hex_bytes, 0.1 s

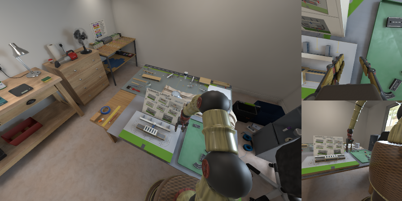R 279 953 496, -1 100 0, 97 1 -25, 55. Base. Camera 1048, 0 73 68, 100 0 0

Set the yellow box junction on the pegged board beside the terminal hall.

78291D80180B80474A718800800800
